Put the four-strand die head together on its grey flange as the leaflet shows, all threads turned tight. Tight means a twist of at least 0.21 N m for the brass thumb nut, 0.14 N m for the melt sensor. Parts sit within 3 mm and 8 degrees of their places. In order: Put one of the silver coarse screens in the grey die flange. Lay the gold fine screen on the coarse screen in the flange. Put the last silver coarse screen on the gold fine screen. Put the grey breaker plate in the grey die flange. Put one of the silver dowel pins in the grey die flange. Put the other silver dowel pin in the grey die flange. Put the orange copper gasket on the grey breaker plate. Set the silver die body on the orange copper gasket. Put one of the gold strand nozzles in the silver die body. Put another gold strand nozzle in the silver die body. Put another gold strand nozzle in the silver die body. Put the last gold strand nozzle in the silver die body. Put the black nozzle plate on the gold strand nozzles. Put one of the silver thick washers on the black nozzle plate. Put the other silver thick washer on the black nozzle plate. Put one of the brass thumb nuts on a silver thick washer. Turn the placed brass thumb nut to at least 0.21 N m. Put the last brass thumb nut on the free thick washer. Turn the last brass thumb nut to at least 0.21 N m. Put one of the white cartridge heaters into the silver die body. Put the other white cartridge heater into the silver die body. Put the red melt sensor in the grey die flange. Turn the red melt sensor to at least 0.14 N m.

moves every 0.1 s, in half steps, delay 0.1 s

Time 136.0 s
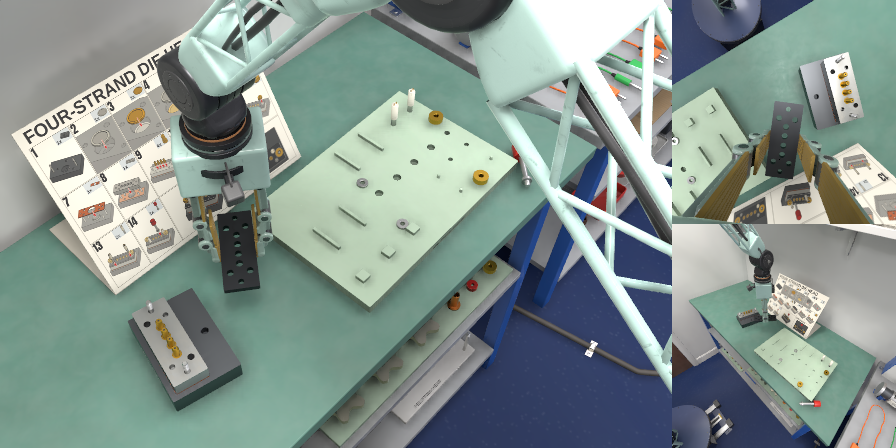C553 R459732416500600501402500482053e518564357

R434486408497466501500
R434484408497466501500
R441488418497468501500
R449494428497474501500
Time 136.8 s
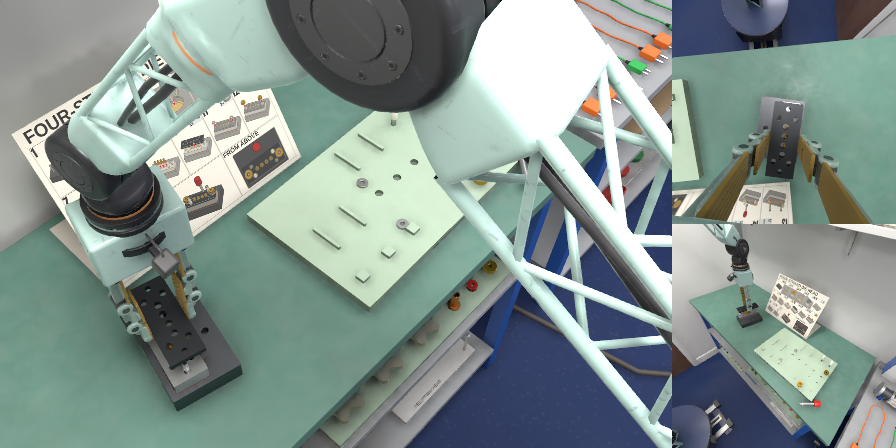C553 R437730386501600501416501446053e506562339

hold
R500504500
hold
hold
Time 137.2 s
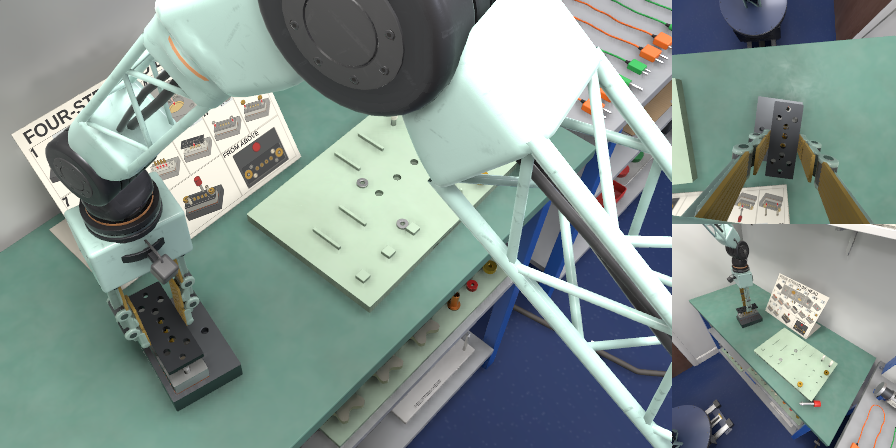C553 R436732385500600500416500445053e505563339

hold
hold
R501506498
R501514498
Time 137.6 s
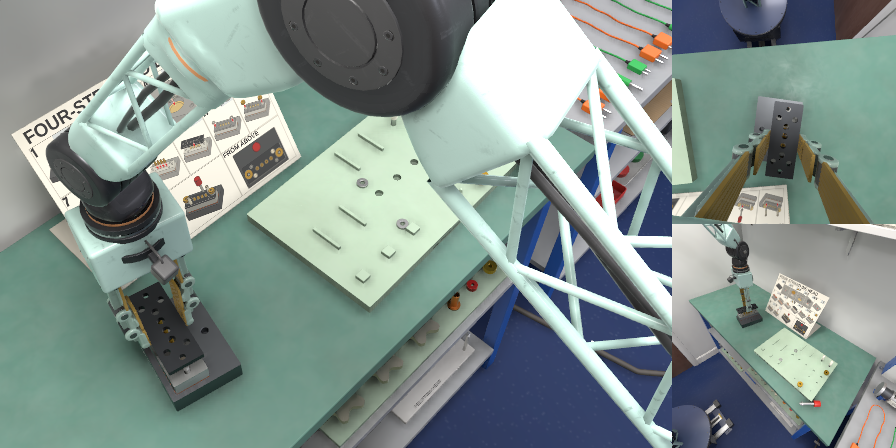C553 R436732385500600500416500445053e505563340

R500518500502500501500
R500514500
R500516500
R500520500
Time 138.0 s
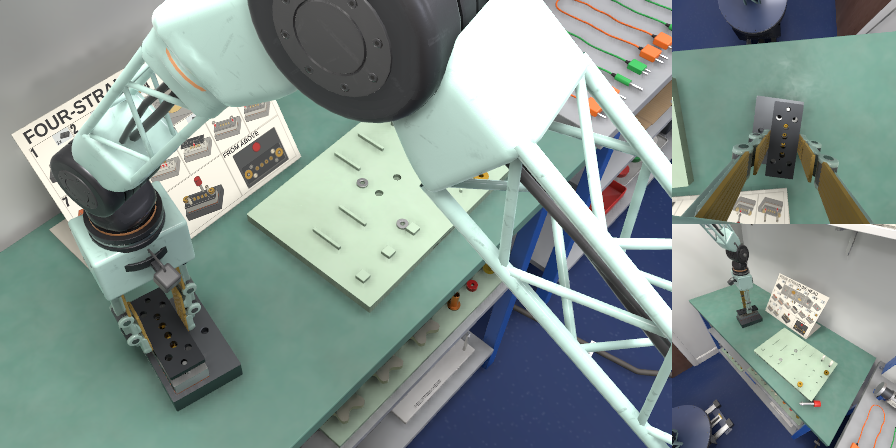C553 R436736385500600500416500446053e504565340

R500520500
R500516500
R500510500
R500506500
